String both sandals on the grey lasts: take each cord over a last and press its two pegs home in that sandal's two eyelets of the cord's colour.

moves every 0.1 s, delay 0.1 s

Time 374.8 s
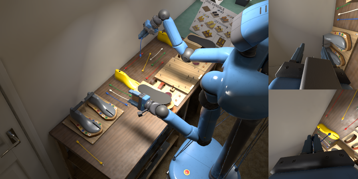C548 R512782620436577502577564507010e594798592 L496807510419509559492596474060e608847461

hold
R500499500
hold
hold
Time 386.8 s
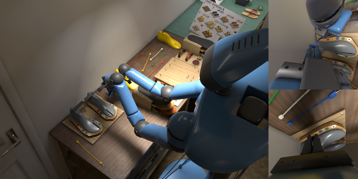C548 R462847541458588477553504415010e557814520 L455813537459576550541564436011e516817456

hold
hold
hold
hold
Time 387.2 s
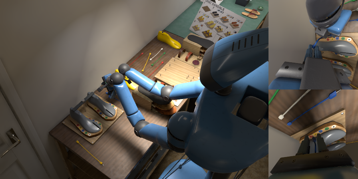C548 R462847541458588477553504415027e557814520 L455813537459576550541564436011e516817456

hold
hold
hold
hold
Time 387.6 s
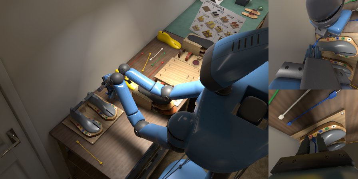C548 R462847541458588477553504415027e557814520 L455813537459576550541564436011e516817456

hold
hold
hold
hold
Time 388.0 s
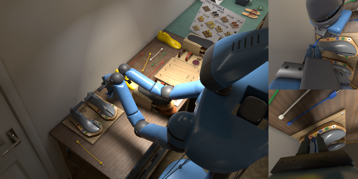C548 R462847541458588477553504415027e557814520 L455813537459576550541564436011e516817456

hold
R500501500502494502500
R499501500503488505500
R499501500503486506500
